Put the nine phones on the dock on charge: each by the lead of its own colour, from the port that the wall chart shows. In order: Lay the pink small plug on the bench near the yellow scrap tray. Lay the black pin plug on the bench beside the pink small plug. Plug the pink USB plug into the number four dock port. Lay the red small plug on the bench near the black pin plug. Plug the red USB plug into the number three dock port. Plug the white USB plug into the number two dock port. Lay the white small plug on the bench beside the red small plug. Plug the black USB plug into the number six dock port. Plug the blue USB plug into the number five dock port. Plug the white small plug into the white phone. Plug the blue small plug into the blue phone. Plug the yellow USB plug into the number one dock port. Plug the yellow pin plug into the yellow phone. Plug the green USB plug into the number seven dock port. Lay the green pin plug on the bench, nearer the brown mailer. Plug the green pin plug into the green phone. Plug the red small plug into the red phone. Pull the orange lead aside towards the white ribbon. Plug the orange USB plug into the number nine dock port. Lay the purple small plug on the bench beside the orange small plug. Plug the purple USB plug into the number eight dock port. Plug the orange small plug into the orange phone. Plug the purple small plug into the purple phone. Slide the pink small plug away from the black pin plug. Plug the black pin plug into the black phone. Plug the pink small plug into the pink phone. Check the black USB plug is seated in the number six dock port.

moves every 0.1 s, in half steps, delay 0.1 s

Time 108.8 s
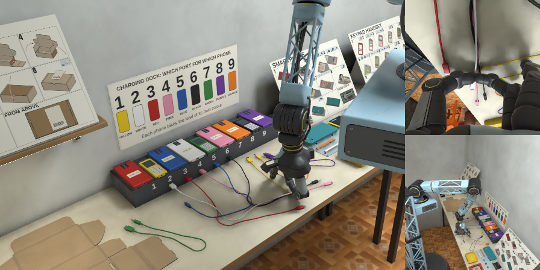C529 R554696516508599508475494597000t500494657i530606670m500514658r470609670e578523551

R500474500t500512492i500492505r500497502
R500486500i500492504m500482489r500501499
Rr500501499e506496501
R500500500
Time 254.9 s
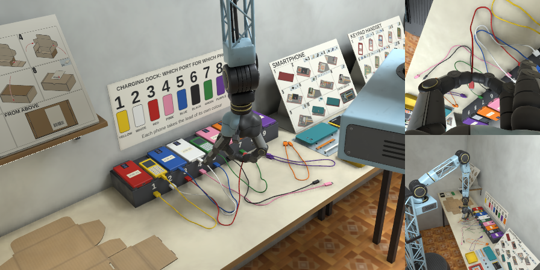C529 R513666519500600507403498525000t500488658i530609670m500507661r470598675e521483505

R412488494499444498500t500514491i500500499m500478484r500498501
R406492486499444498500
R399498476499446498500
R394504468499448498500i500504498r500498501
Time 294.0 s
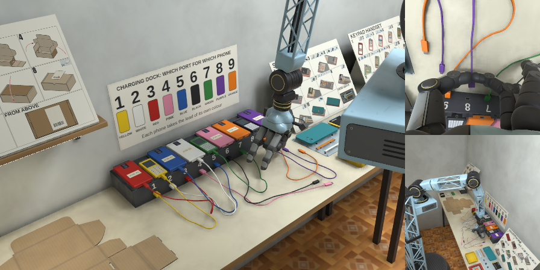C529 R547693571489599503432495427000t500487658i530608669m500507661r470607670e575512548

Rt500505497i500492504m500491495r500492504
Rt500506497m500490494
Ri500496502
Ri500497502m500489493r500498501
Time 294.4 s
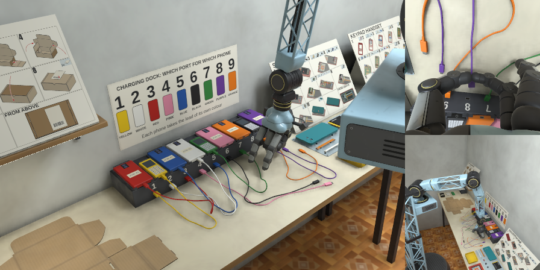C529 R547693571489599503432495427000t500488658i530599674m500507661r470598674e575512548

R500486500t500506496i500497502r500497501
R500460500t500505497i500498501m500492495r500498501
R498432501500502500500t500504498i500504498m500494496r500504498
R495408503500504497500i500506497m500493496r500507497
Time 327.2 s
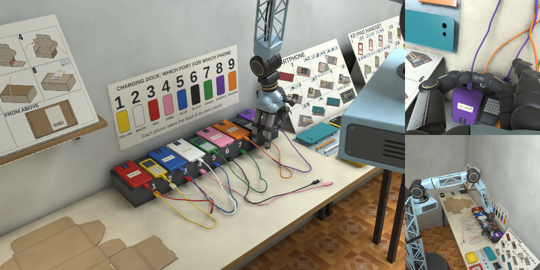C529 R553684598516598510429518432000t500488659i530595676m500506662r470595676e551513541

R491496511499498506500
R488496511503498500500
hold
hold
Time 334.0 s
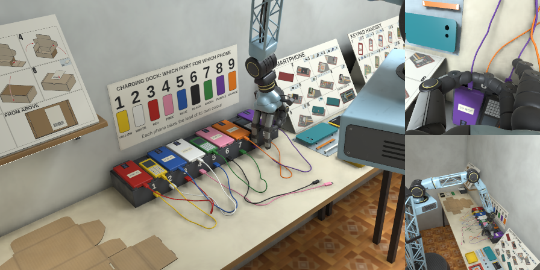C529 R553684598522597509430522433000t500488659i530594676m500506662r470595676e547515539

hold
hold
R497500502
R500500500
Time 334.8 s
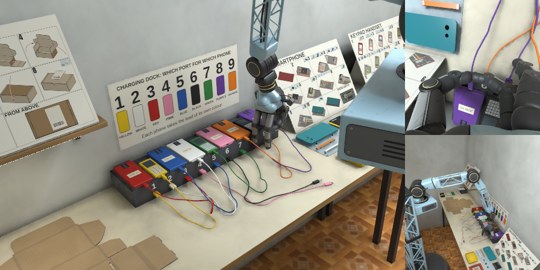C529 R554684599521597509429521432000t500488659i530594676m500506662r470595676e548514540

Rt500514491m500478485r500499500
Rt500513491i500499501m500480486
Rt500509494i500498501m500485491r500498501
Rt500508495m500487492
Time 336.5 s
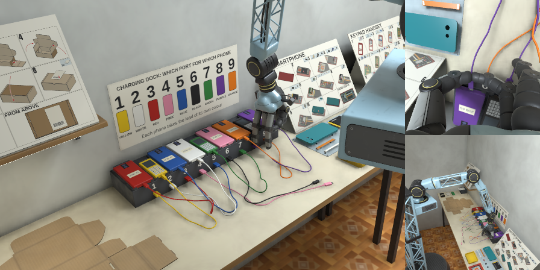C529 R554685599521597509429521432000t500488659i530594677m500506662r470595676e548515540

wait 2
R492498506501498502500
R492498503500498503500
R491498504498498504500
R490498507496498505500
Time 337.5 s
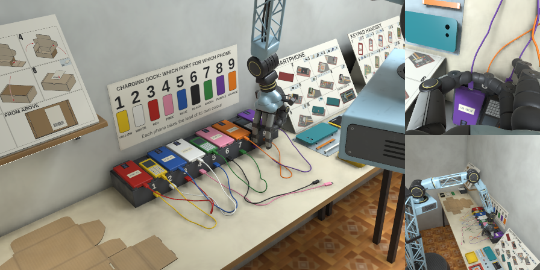C529 R553684599520597509430521432000t500488659i530594677m500506662r470595676e549515540

R485498513498498504500
R483498514502498499500
R481498508503498498500
R483496510
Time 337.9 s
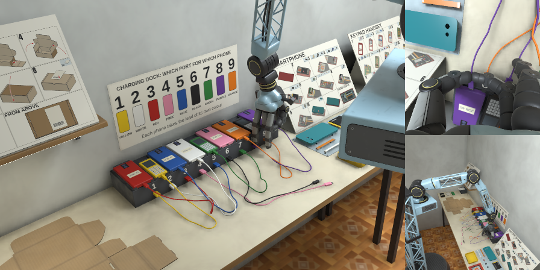C529 R553684599520598508430520431000t500488659i530594677m500506662r470595676e550515541

hold
hold
hold
R489500508491496511500e540502518
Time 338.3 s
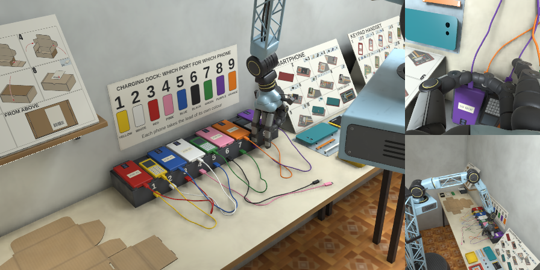C529 R553684599520598509431521431000t500488659i530594677m500506662r470594676e549515540

R491500509482494520500e584502536
R494500512476496525500e608510541
R493502510474502526500
R491502511479506525500
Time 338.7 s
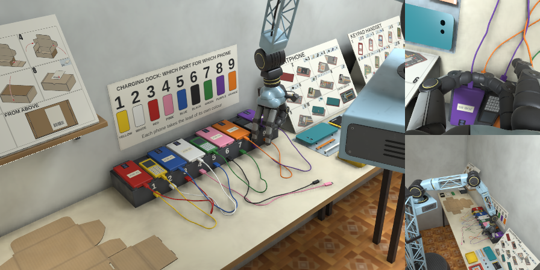C529 R553684599507600496431502428000t500488659i530594677m500506662r470594676e563515546

R491502511482510520500
R488500511488508514500
R485500510
R484500509
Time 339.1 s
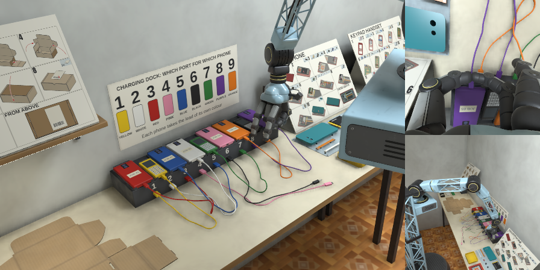C529 R553684599495599486427486433000t500488659i530594677m500506662r470594676e580519551

hold
hold
R495500503
R502500496
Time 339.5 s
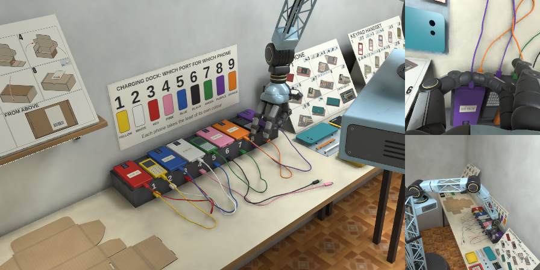C529 R552684599494599486427486433000t500488659i530594677m500506662r470594676e581519551

R504500495
hold
hold
hold
Rt500513491i500503498m500479485r500503499
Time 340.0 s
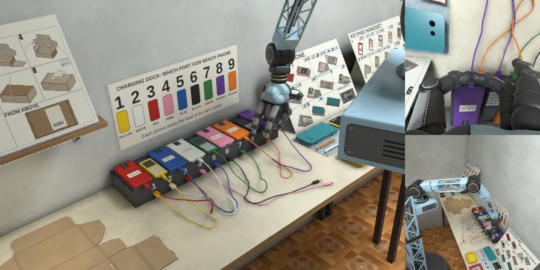C529 R553684599494599486427486433000t500488659i530594677m500506662r470594676e582518551

R498500497t500505495i500515492m500491492r500515492
R499500496t500496499i500521488m500505497r500517491
R503500493t500492500i500521487m500511498r500520487
R507494490t500492500i500516489m500512499r500517488
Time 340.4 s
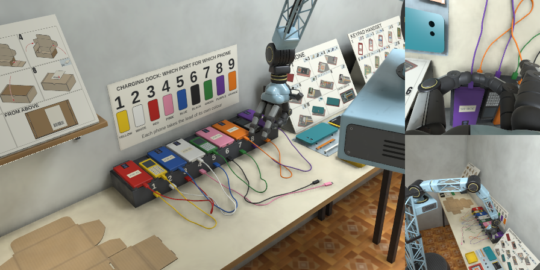C529 R553684599494599486427486433000t500487658i530610668m500508659r470609669e582518551

R510484486501502502500i500511491m500508501r500513489
R514464475503512500500t500498499
R518450460503524500500i500503497r500502498
R521462443503540500500i500504496
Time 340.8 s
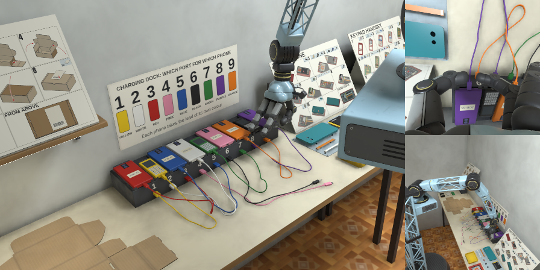C529 R556677593492599488421486440014t500480658i530621660m500518660r470620661e584508549

R523486429504554499500r500503497
R524498424504562499500r500505496
R523496422506562501500i500503497
R523496422506562498500
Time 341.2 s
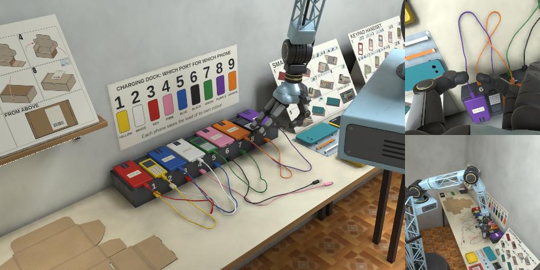C529 R560675579489599495404488473014t500480658i530621660m500518660r470621660e584499546

R523496422505562497500
R520498424505560497500
R523498425505560497500i500503497
R524498424504562495500
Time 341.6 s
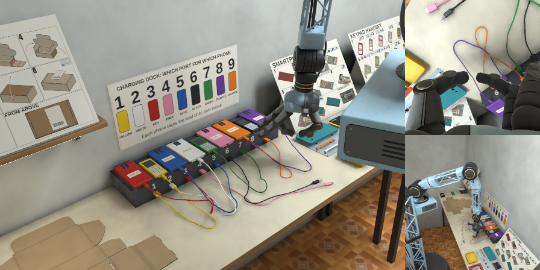C529 R565674560492599506404491526014t500480658i530620661m500518660r470624658e583491542

R523498422504562495500e499490496
R520498422503560493500i500503497e504494499
R522498423501560494500e506500501
R522508423501560494500i500503497
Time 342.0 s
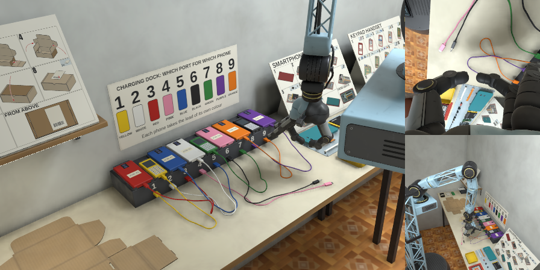C529 R570674546499600510422493562014t500480658i530619662m500518660r470624658e583490542

R518522426501554494500i500503497
R515536445499534496500i500503497
R510542469499514498500i500503497
R504532485499504498500i500504496
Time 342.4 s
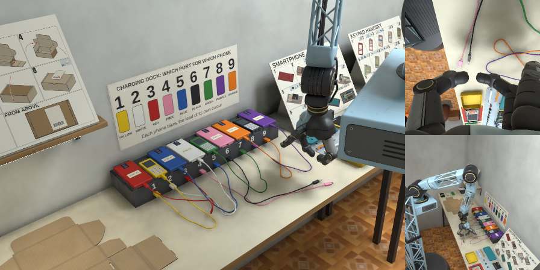C529 R574680532506599510447495585014t500480658i530616664m500518660r470624658e587499546

R501516492
R500506497500500500500i500506495
hold
hold
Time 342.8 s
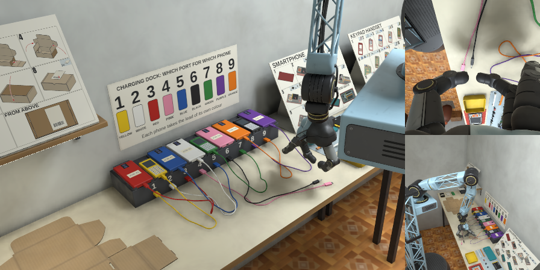C529 R574682531506599509448495585014t500480658i530616664m500518660r470624658e587502547

Ri500505496
Ri500505496
Ri500505496
R497504500500502500500t500501500i500504496m500499500r500501499
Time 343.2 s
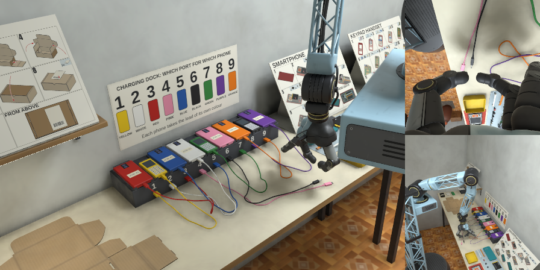C529 R574682531506599509448495585014t500480658i530621660m500518660r470624658e587502547

R479526495499508498500i500502498m500497499e487528509
R465550493499514498500i500502498m500499500e470556514
R475570496499512498500r500502498e476578517
R490576497
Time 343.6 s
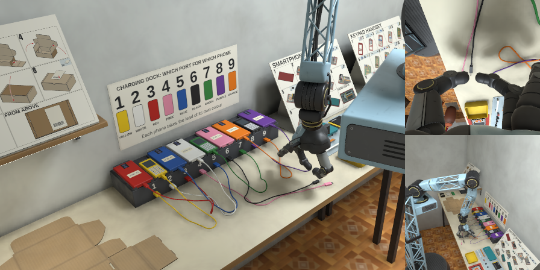C529 R569692530508599508454497589012t500481657i530624658m500516660r470623659e583513550

R500556497r500503497
R500532500
R498516501
R500508500
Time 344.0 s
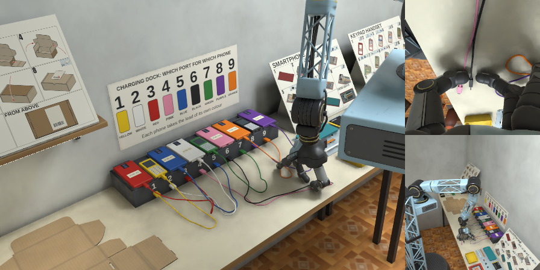C529 R569701530508599508455497589012t500481657i530624657m500516660r470622659e583521552

R500506500
Rt500499502
hold
Rt500499503
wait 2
Rt500502502m500497501r500502498
Rt500504501m500495500
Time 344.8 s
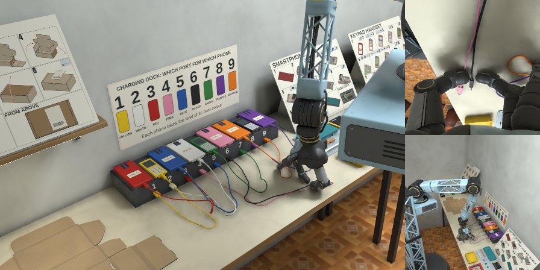C529 R569701530508599507454497589011t500482657i530624657m500516660r470622659e583522552

Rt500499501m500495500
Rt500498501m500495500
Rm500495500
Rm500495500
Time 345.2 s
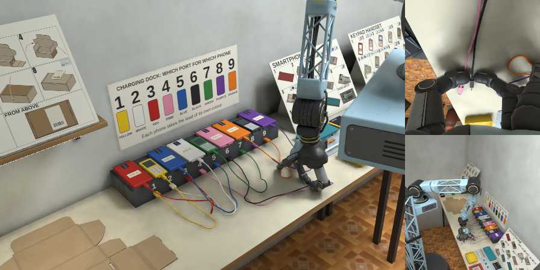C529 R569701529508599507454497589005t500483657i530624657m500511660r470621660e583522552

Rm500495500
Rm500495500
R498498501t500501501m500498498
R498488501t500506499i500495504m500492495r500500499
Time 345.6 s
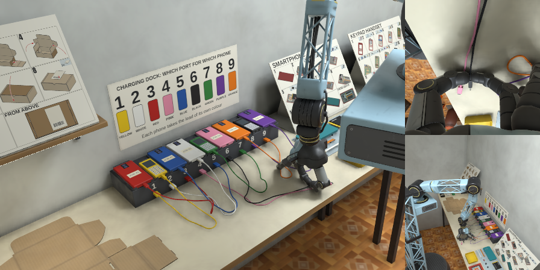C529 R569701530508599507454497589000t500482656i530624657m500505660r470621660e583522552

R500474500t500511496i500493506m500485490r500497503
R502460499t500514493i500492506m500481487r500494505e507462493
R500462500i500492506r500493505
R500474500i500492506m500482488r500493505
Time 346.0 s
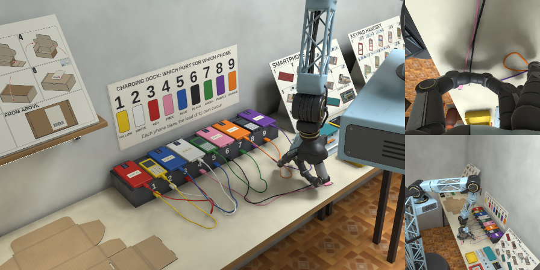C529 R569696530508599508454496589000t500485656i530618662m500503658r470617663e583516551

R498486501t500512494i500492505m500484488r500494504
R500496500i500492505r500493504
Ri500492505r500493504
Rt500510495i500492505m500486490r500492505
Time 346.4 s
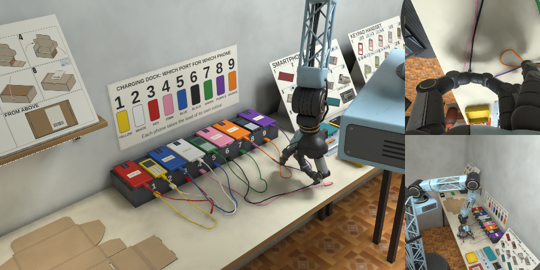C529 R569692530508599508454496589000t500486656i530608669m500503658r470609669e583512550

Rt500506497i500492505m500491494r500492505
Rt500501498i500491504m500497497r500491504
Rt500498500i500491504m500503500r500493504
R503500500t500497500i500497501m500504500r500499501
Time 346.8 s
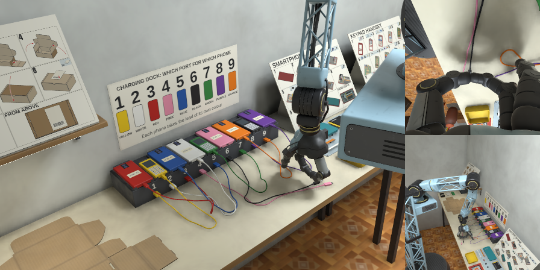C529 R569692530508599508454497589000t500486657i530598675m500504659r470599675e583512550

R508502501501502502500t500495501i500512494m500508501r500513493
R514510502t500493501i500522487m500512501r500524484
R518520504503502500500i500525483m500512501
R514524502503502500500i500517488m500508501
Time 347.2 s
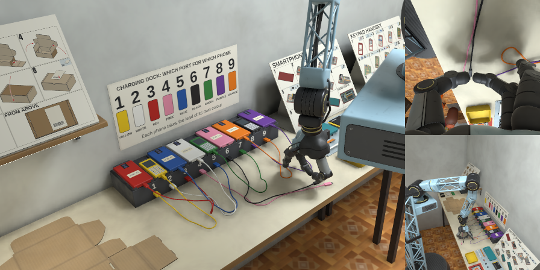C529 R571694530507599508455496589011t500480657i530610668m500514660r470613667e587515551

R507524500t500499500i500510492r500509493
R504520499i500505496m500501500
R502518499m500499500
R501512502t500501501m500499500
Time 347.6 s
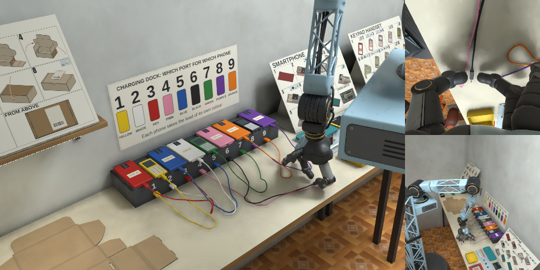C529 R573699530507599509456495590018t500478657i530623658m500520660r470624658e589520552

R500506503
R496502505m500499500
R493502510t500501500
R490502517
